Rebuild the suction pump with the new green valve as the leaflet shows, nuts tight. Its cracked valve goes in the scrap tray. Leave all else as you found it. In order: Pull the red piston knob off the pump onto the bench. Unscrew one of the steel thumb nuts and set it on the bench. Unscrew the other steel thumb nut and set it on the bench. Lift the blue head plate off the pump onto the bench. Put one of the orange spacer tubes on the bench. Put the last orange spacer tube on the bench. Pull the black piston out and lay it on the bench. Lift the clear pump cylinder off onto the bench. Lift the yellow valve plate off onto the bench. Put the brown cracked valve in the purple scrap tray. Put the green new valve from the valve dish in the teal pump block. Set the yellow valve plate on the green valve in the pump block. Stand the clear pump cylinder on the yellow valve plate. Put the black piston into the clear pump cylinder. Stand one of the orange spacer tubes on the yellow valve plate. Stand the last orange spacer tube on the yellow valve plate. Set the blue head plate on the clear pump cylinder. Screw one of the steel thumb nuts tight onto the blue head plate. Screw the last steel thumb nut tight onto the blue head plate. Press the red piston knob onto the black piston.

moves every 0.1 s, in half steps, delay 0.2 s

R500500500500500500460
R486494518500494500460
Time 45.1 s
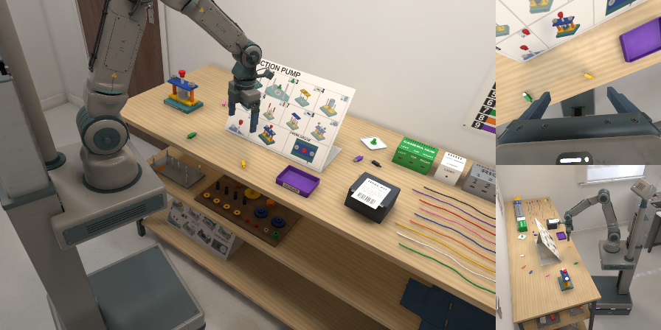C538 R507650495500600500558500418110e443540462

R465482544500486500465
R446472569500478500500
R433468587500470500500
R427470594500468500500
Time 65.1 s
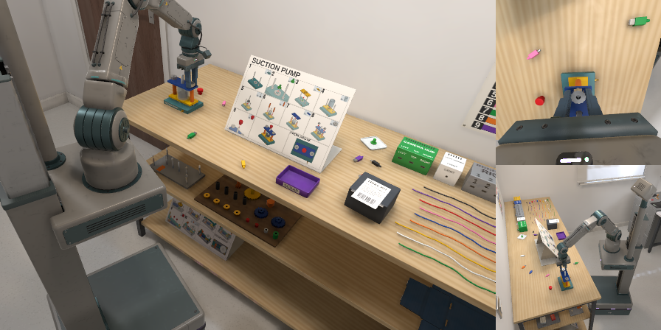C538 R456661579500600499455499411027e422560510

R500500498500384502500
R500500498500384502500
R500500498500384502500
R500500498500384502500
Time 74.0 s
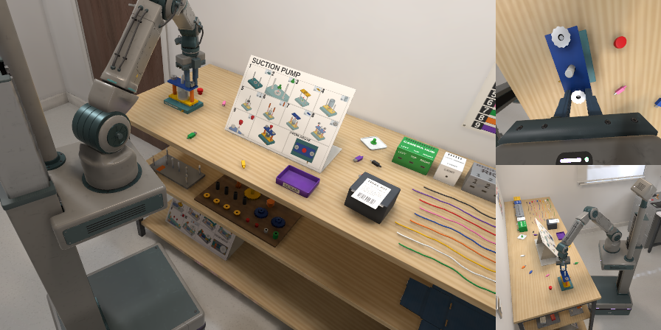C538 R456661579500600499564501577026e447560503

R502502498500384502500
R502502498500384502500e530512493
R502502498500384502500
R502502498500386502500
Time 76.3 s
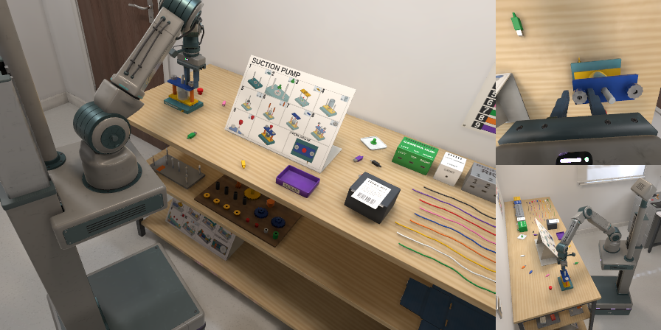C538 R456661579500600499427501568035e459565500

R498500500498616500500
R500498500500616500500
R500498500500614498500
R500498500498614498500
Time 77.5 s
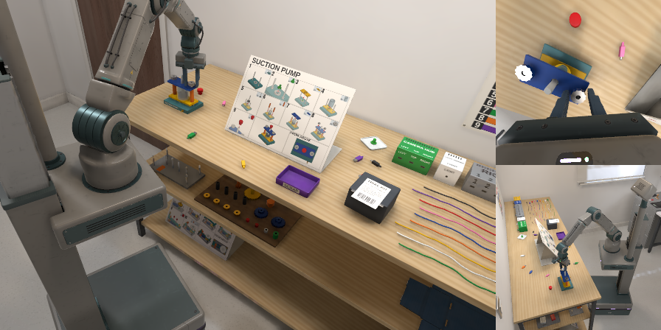C538 R456661579500600499598500480035e437559506

R500500500498616500500
R500500500498614500500
R500500498500614498500
R500500498500616498500
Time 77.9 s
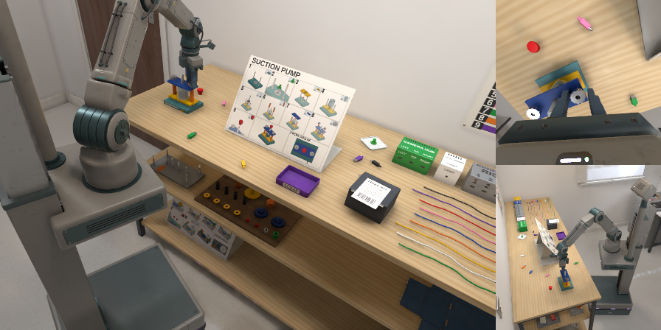C538 R456661579500600499547499412035e431559508

R500498500500616500500
R500500500498614500500
R500500500498614500500
R500500500500616498500
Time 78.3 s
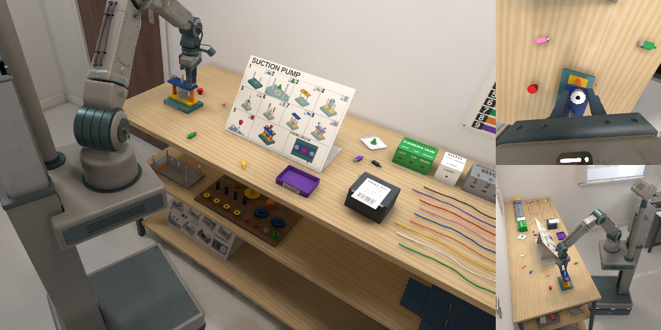C538 R456661579500600499463499407035e424559509

R500500500500616498500
R500500500498616500500
R500500500498614500500
R500500500498612498500
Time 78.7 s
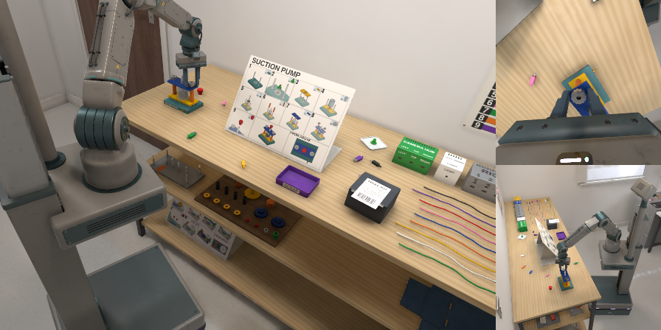C538 R456661579500600499405499467035e417560512

R500498500500576498500
R500500500500530500500
hold
R500500500500500500500
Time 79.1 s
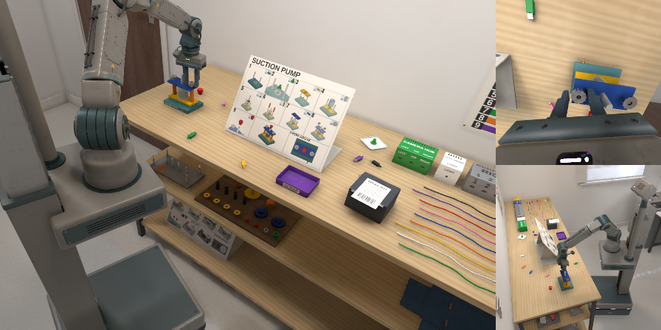C538 R456661579500600499409500541035e411563514

hold
R500500500500500500465
hold
R500502498500496500500
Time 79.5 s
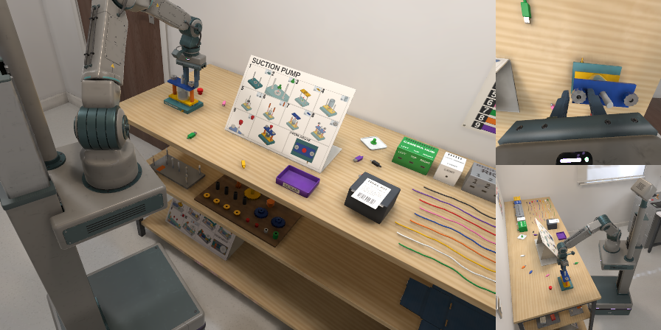C538 R456661579500600499410500543035e411563514

R500500498500460500500
R500500498500416500500
R500500498502390500500
R500500498502384502500
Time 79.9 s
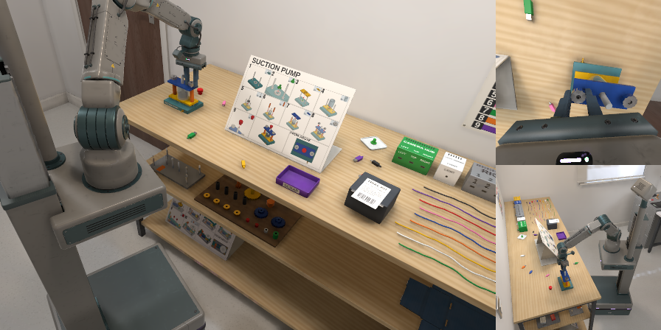C538 R456661579500600499405500532027e412563514

R502500498500384502500
R502500498500384502500
R502500498500384502500
R502500498500384502500
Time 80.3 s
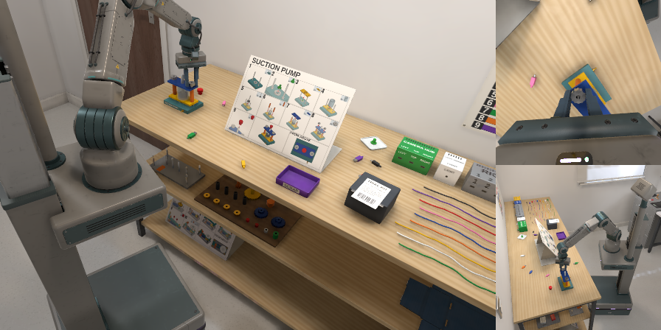C538 R456661579500600499413500451027e419560511

R502500498500386502500
R502500498500386502500
R502500498500384502500
R502500498500384502500
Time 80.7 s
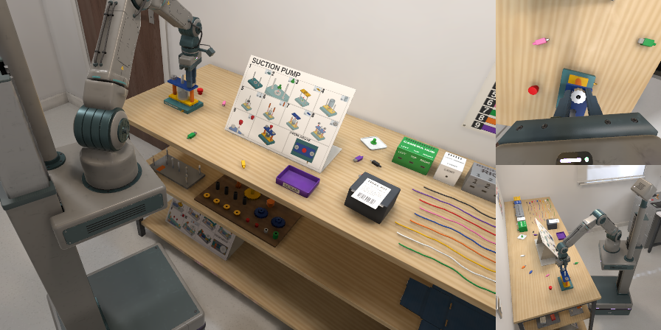C538 R456661579500600499481499402027e426559509

R502500498500384502500
R502500498500384502500
R502500498500384502500
R502500498502384502500
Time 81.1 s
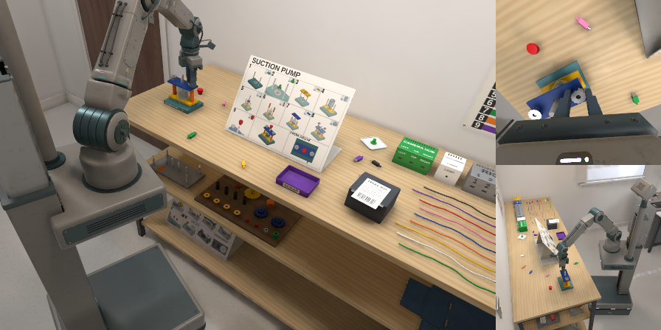C538 R456661579500600499562499422027e433558507

R502500498502386502500
R502500498502386502500
R502502498500384502500
R502502498500384502500
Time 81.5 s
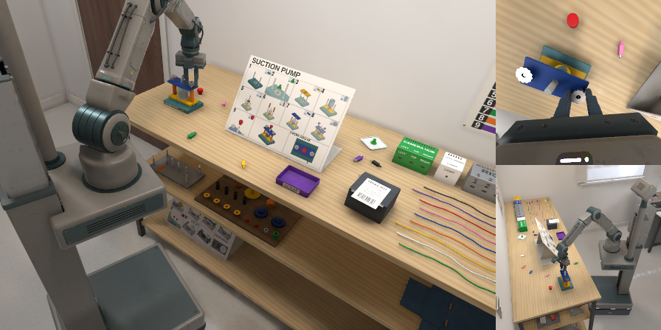C538 R456661579500600499600500497027e439559505

R502502498500384502500
R502502498500384502500
R502502498500384502500
R502502498500386502500
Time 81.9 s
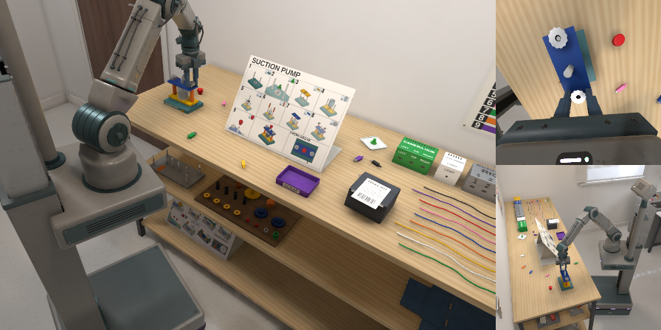C538 R456661579500600499567501574027e446560503

R502502498500386502500e530512493
R502500498500384502500
R502500498500384502500
R503498496500384502500
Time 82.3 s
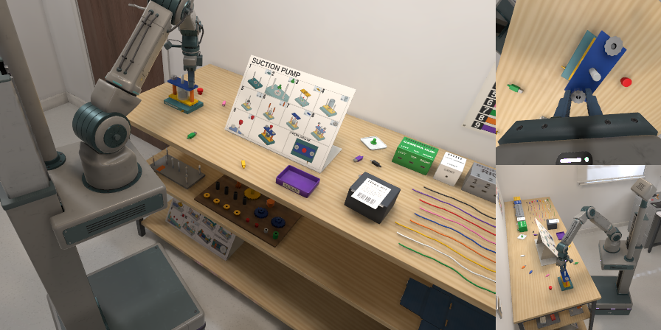C538 R456661579500600499487501599027e453562501

R503498496500384502500
R502498498500388500500
R502500498500424500500
R500500498500470500500
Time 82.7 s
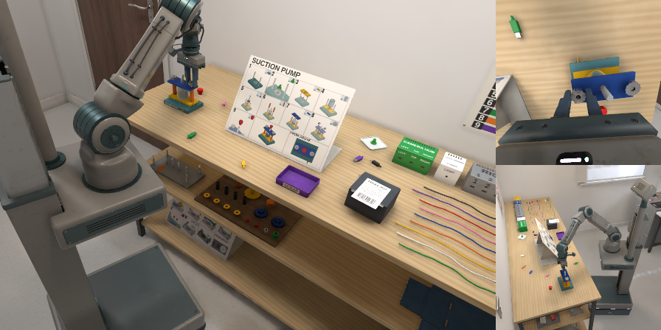C538 R456660579500600499416500554027e461566500

hold
hold
R502492498
R503482496
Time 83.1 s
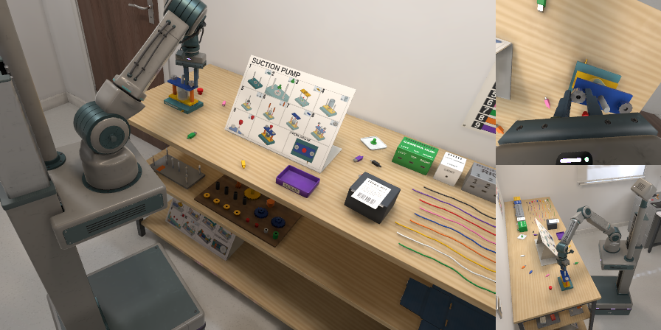C538 R456660579500600499403500522027e463568499

R500472498500516500500
R498466498500534500500
R497466495498552500500
R498470489498568500500
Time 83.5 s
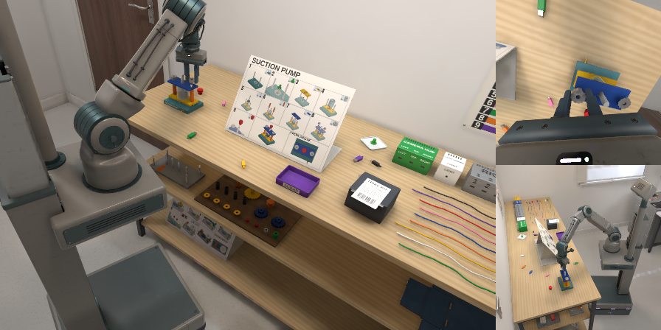C538 R456656579500600499405500530027e463566498

R497482481500588500500
R493496474500602498500
R493510472498598498500
R495516473498584500500
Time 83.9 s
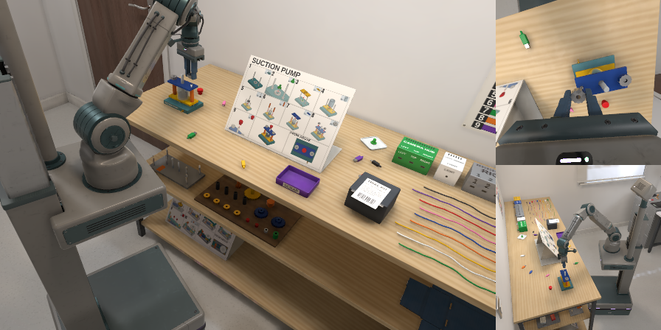C538 R456651576500600499436501577027e457560496

R497520475500570500500
R497520475500560500500
R494522477500554500500
R496522477500552500500
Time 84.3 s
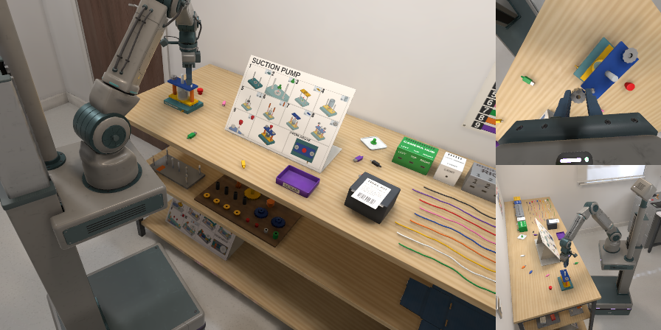C538 R454655570500600499491501600027e451555493

R496522477498552500500
R496520477498552500500
R496520477500554498500
R497522475500554498500
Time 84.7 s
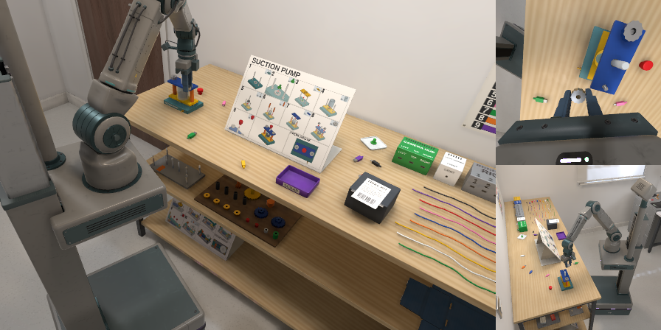C538 R453660565499600498530502595027e448553493

R495522475500552500500
R494522477500554500500
R496522479498562500500
R496522479498570500500
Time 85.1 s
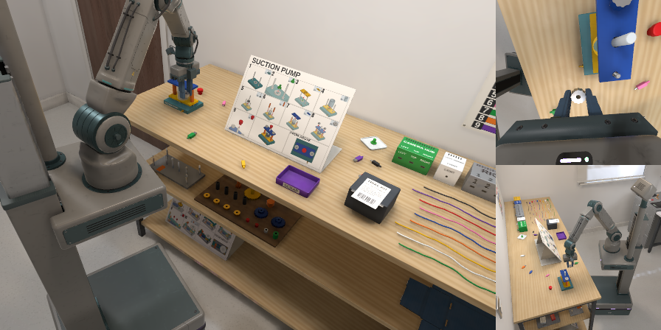C538 R452664560500600499565501576027e444552492

R495524481500574500500
R497526481500572498500
R497528483500558500500
R498528487500546500500
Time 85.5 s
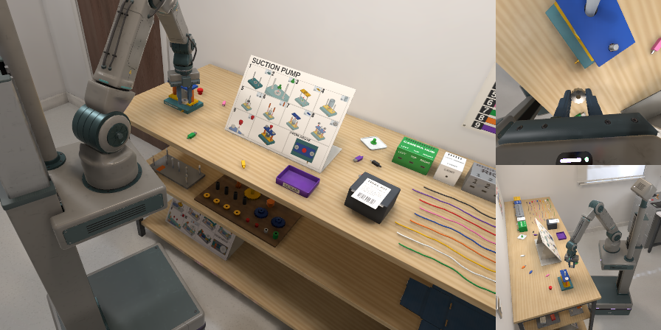C538 R451670556499600499595501532027e440551493

R500530490500542500500
R498532491500542500500
R497532493498546500500
R499530496500546498500
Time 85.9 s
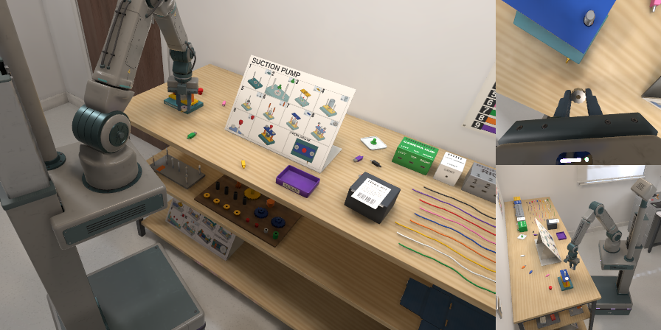C538 R451676553499600499600501497027e438552496

R500532498500532500500
R500532500500516500500
R502526500
R498520500
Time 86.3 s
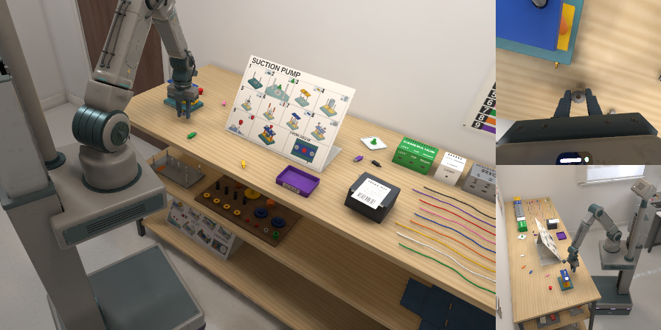C538 R451683552499600499595500469027e437554500

R500514500
R500510500
R500506498
hold
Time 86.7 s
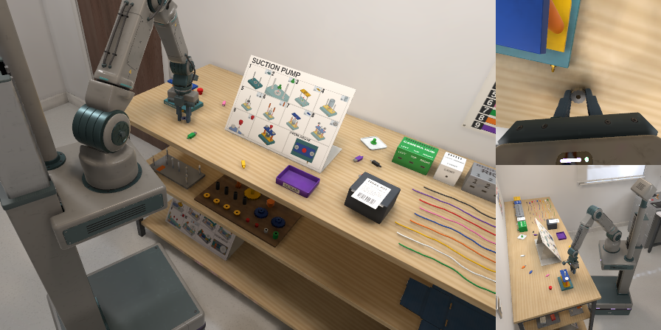C538 R451687553500600499595500468027e437557503

hold
R500500500500500500500
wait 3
R500500500500500500512
hold
hold
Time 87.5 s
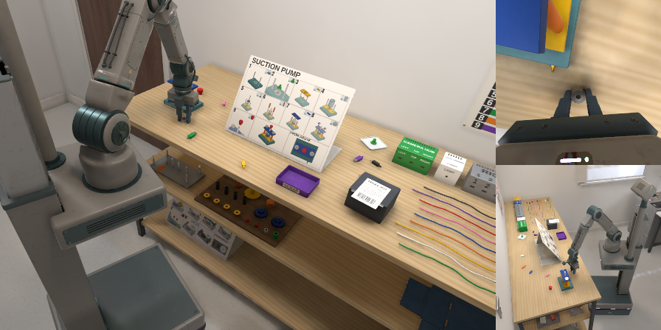C538 R451688553500600499595500468027e437557504

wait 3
R500484498
R500468498
R500448498500504500500
R500436500500510500500
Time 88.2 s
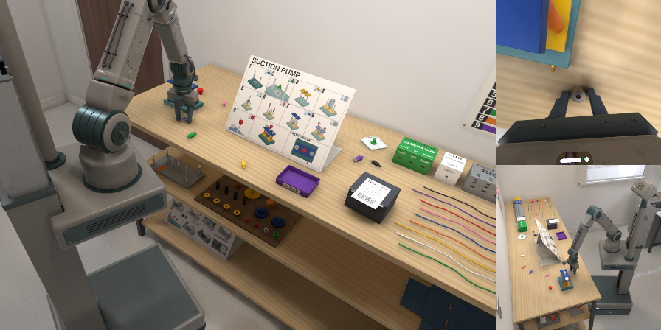C538 R451686553500600499595500468039e437556503

R497434504498534500500
R497440506498560500500
R496444511500574500500
R495444513500576500500
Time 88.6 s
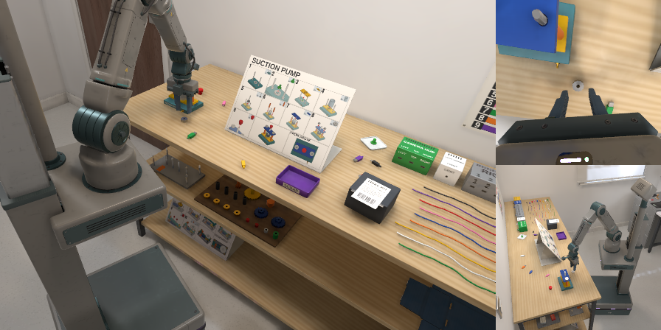C538 R451674552500600499590499457039e433551496

R494446521500576500500
R491450529500578500500
R487456534498588500500
R484462540498598500503
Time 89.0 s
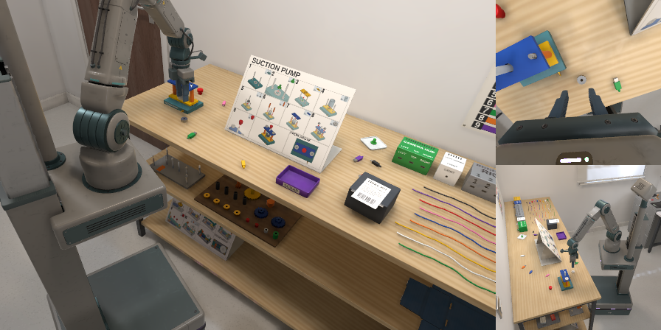C538 R450662556500600499553499415039e427547492

R483470546500604500500
R483476550500604500500
R482480552498596500500
R482486554498586498500
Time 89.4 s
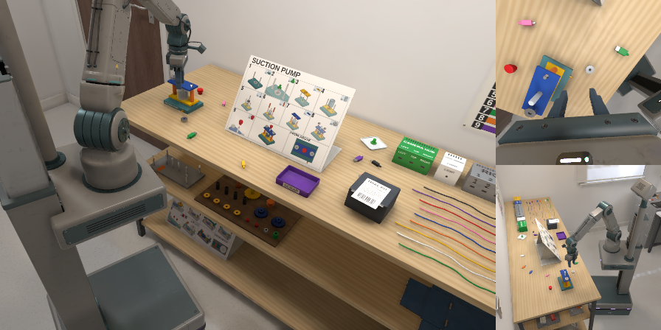C538 R446653564499600499485499401042e421548495

R480488553500578498500
R480490553500574500500
R482490554500574500500
R482490554500574498500
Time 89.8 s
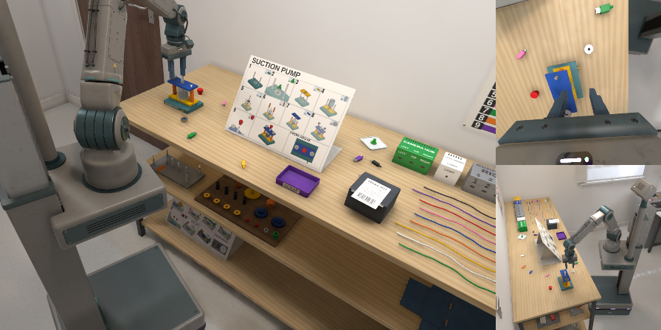C538 R442650576500600498427499431042e415552502

R480490553500574498500
R480492551500572500500
R486502544500568500500
R490510531500560500500
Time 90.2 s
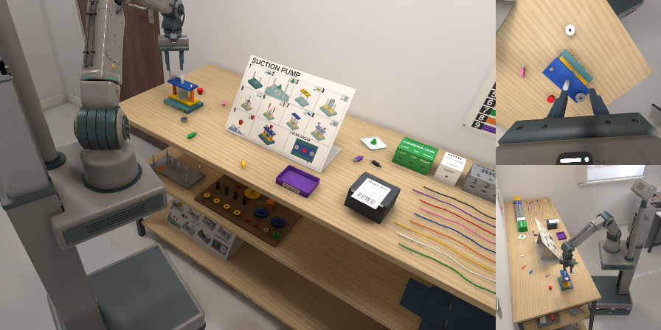C538 R438647588500600499402500480042e410559510

R495512515500542500500
R499510506500522500500
R500508500500510498500e487506506
R500504500500506498500e483506503
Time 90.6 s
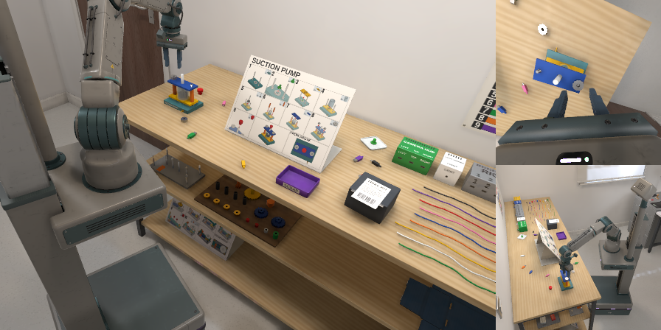C538 R436649595499600498403500523042e407565516

Re491504502
hold
R502500498
hold
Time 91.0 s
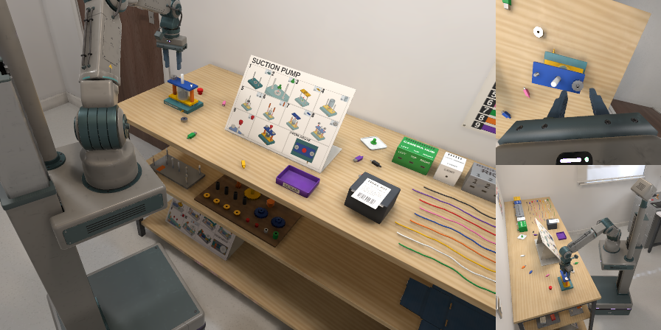C538 R436650595500600498404500529042e405566517

R500506500
R500528498e486514510
R502550498e481522517
R500552498e489520516
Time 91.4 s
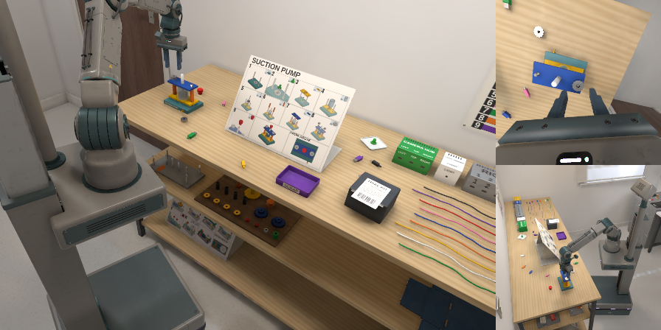C538 R436650595500600499404500528042e405566517

R502540498e498512510
R502524498e499508506
R500512500
hold
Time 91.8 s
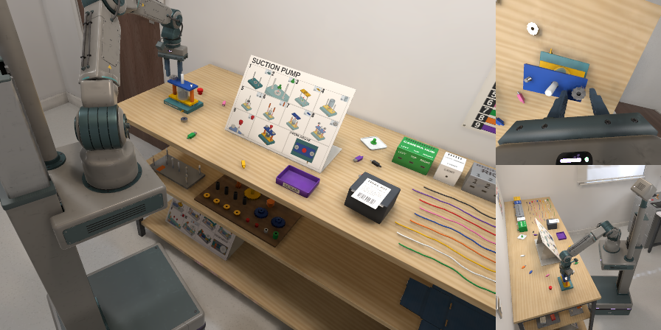C538 R436660594500600498404501528042e402570520

hold
R500498500500500500460
R500500500500500500460
R502500498500500500473
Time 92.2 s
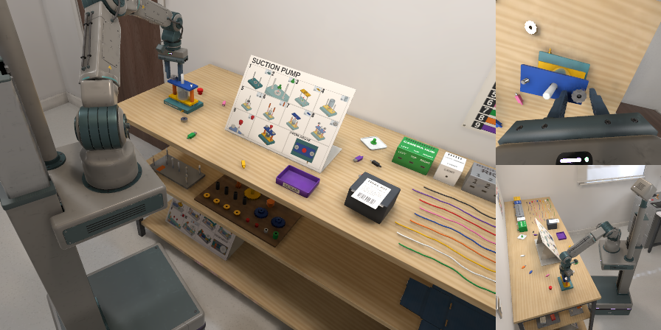C538 R436662594500600498404501528042e402571520

hold
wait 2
R500500498502452502500
R498500498502404502500
R498500498502386502500
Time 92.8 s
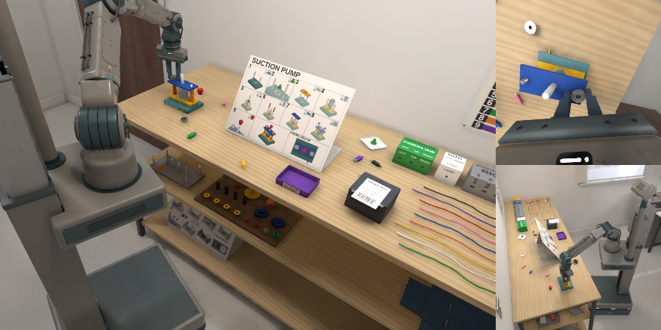C538 R436662595500600499403500524026e402571520

R498500498500384502500
R501500496500382502500
R501500496500382502500
R501500496500384502500
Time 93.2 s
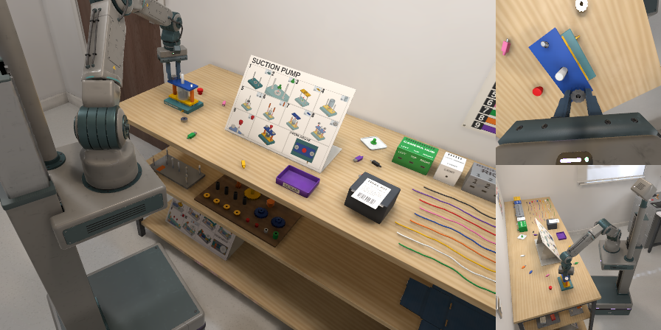C538 R435662595500600499417500444026e408568519

R501500496500384502500
R503500496500384502500
R503500496500384502500
R503500496500384502500
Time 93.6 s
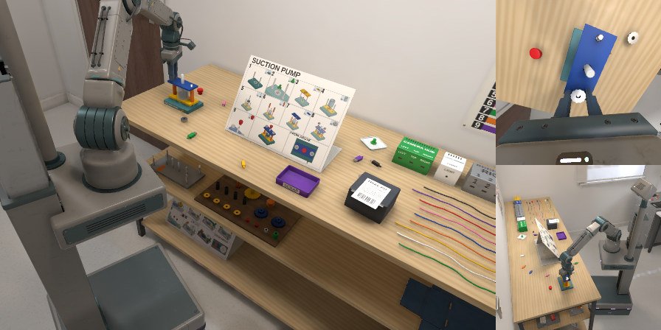C538 R435662594500600499490499401026e415566517

R505500497502384502500
R505502497502384502500
R505502497502384500500
R505502497502384500500
